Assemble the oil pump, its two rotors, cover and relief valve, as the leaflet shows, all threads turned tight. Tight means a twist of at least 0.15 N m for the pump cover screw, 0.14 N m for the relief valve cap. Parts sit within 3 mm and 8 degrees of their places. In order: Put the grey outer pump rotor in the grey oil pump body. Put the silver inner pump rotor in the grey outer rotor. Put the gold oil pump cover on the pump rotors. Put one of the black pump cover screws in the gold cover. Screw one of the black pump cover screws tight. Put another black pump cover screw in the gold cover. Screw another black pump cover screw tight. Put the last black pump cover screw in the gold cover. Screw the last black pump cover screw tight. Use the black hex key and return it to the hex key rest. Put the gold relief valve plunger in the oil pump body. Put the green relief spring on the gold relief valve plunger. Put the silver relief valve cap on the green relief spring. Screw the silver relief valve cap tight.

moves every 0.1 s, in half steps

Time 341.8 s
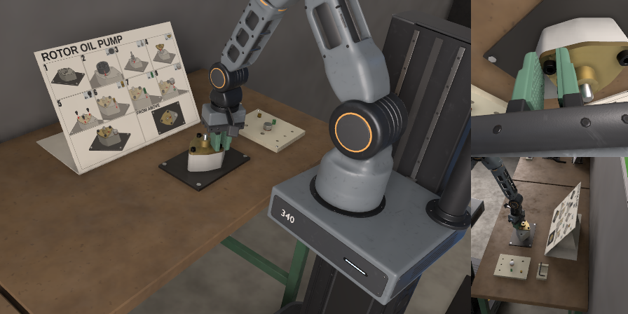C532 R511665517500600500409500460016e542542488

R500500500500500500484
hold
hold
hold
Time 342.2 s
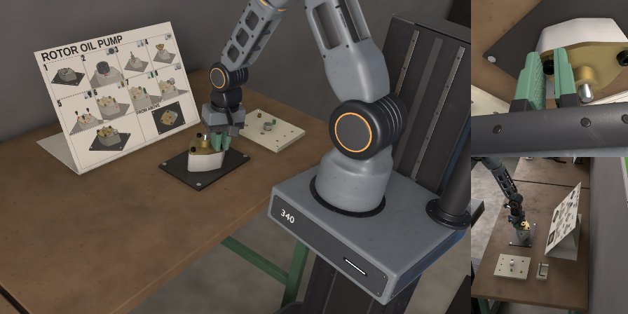C532 R511665517500600500409500459012e542542488

hold
hold
R500500500500508500500
R500500500500546500500
R500500500500586500500
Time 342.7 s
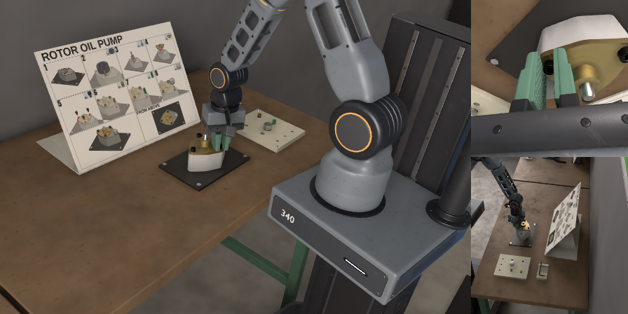C532 R511665517500600500404500472012e542542488

R500500500500606500500
R500500500500610500500
R500500500500610500500
R500500500500610500500
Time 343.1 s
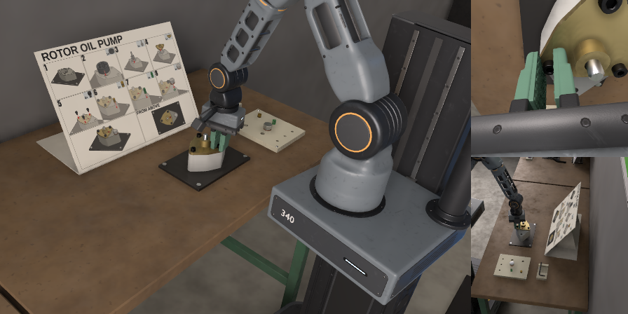C532 R511665517500600500413500549012e542542488

R500500500498610501500
R502500499498610501500
R502500499500612500500
R502500499500610500500
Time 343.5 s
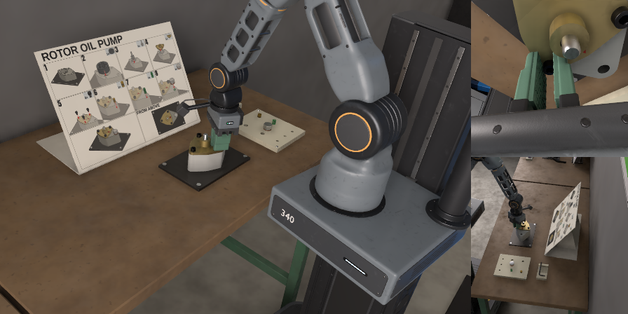C532 R511665517500600500476500597012e542542488

R502500499500610500500
R502500499498610501500
R502500499498610501500
R502500499497610500500
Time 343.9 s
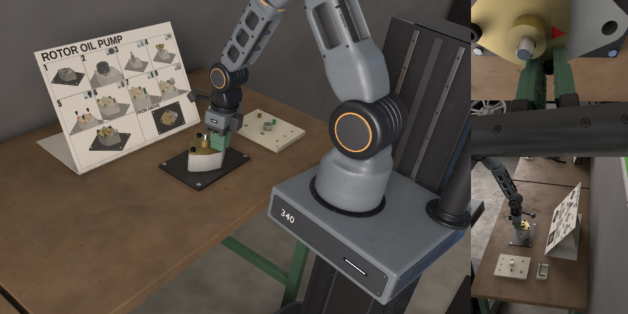C532 R511665518499600500545500589012e542542488

R502500499497610500500
R502500499498612501500
R502500499500610500500
R502500499500610500500
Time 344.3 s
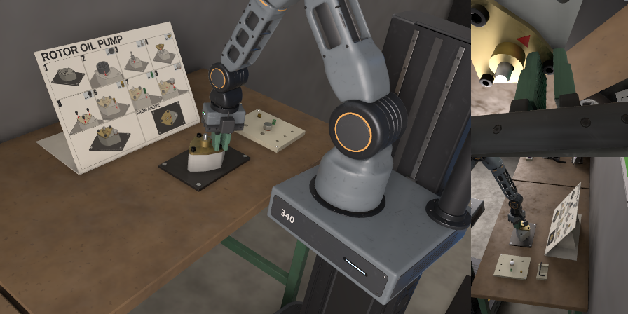C532 R511665518500600500598500519012e542542488

R502500499498610501500
R502500499498612501500
R502500499498612501500
R500500497500610500500
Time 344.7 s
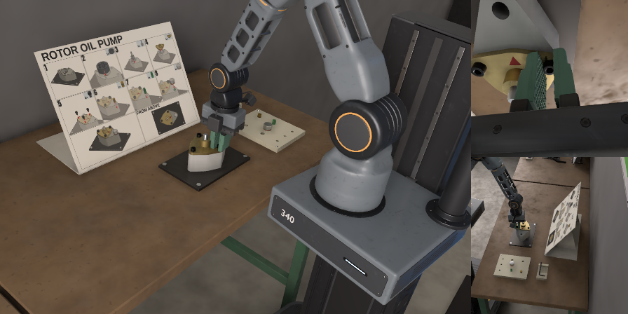C532 R511665518500600500581500442012e542542488

R500500497500610500500
R500500500498610501500
R502500499498612501500
R502500499498612501500
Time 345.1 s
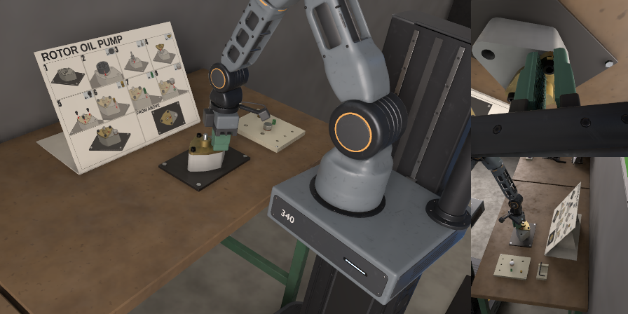C532 R511665518500600500514500401012e542542488

R500500500499610498500
R502500499499604498500
R500500500500568500500
hold
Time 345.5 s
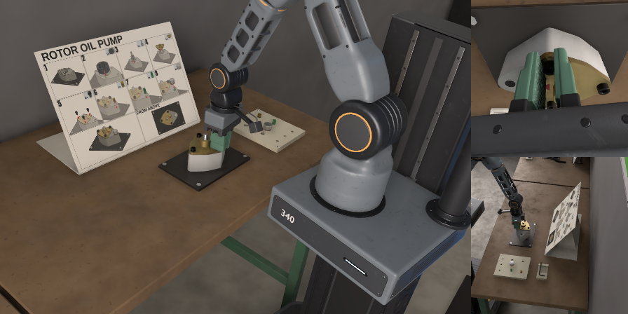C532 R511665517500600500448500414013e542542488

hold
hold
R500500500500500500510
R500500500500500500504
hold
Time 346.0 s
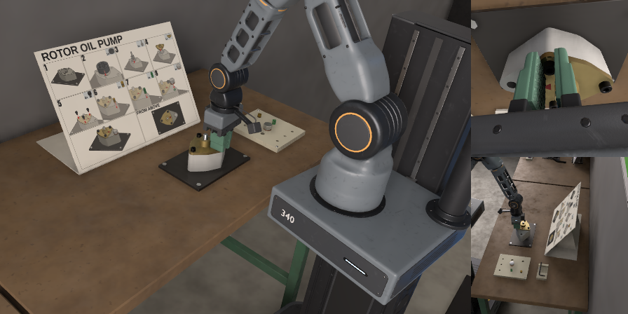C532 R511665517500600500447500415014e542542488

hold
hold
hold
hold
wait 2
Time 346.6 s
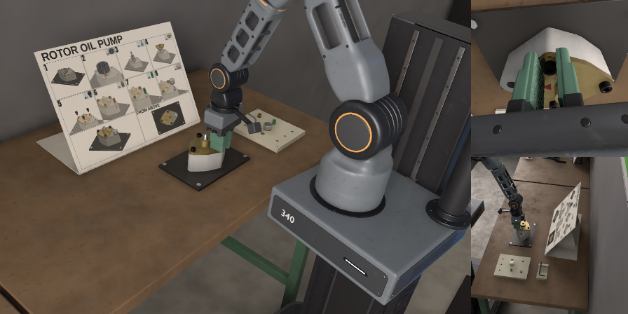C532 R511665517500600500447500415016e542542488

R500490500
R500478503500498500497
R502466512503492503500
R505462525504484505500
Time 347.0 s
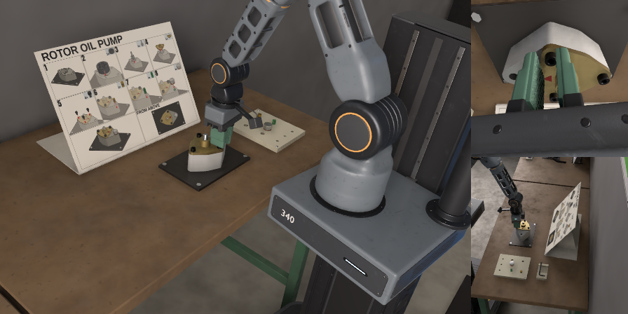C532 R511662518500600500448500415016e545540487

R511470551509468508500
R515480575513452510500
R519492593517444512500
R519502596520442512500
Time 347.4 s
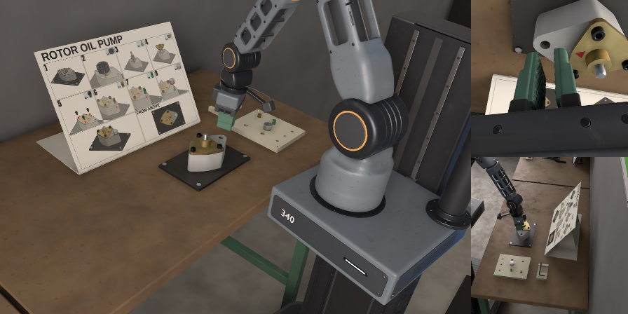C532 R514657533491599507477505403013e550539490

R519508596522442511500
R519510596522444508500
R519514596522448505500
R519518596522450505500
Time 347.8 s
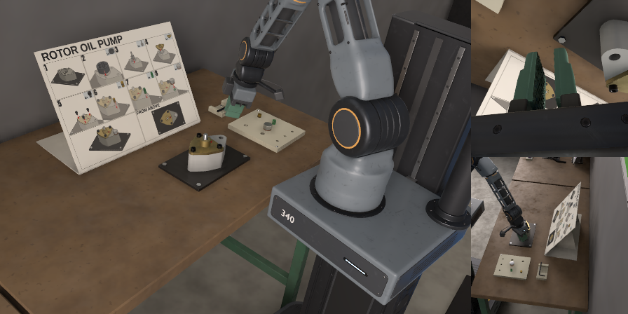C532 R517658551480597515512518402013e553544499

R519520596524452504500
R521520594525454505500
R518522591527454504500
R517524587527454501500
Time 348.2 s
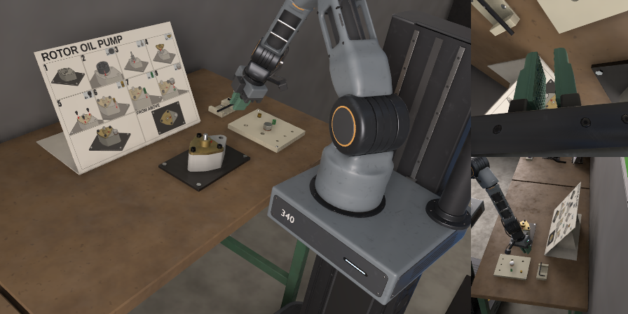C532 R522663573469592524547536419013e556552511

R514524574528456500500
R510522559527460501500
R506518539521470501500
R502514522514482499500
